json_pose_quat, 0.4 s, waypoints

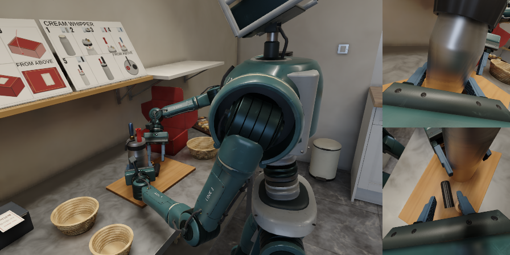R 491 -213 73, -19 57 -80, 95 31 0, 50. L 527 -123 82, 52 -85 -10, -85 -52 1, 77. Base. Camera 25 696 598, 29 -89 -35, -95 -30 -3
{"right": {"position": [0.491, -0.213, 0.073], "rotation": [0.258, -0.556, -0.768, -0.184], "gripper": 0.050}, "left": {"position": [0.527, -0.123, 0.082], "rotation": [0.331, 0.648, -0.360, 0.584], "gripper": 0.077}, "base": [0.000, 0.000, 0.000]}

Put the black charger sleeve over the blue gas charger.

{"right": {"position": [0.485, -0.199, 0.046], "rotation": [0.258, -0.557, -0.768, -0.183], "gripper": 0.047}, "left": {"position": [0.528, -0.123, 0.083], "rotation": [0.333, 0.648, -0.358, 0.584], "gripper": 0.064}}
